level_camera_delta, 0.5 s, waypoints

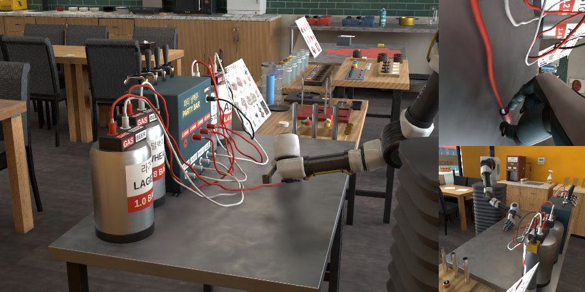R 234 614 1642, 60 70 40, -56 0 83, 11, tips 15 28 124, 15 65 125, 6 44 74, -10 41 66, -22 39 59. Base. Camera 630, 0 30 95, 100 0 0

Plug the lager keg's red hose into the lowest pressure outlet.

R500503500500500500494t500504500i500496500m500500499r500500500l501500500 B500500500
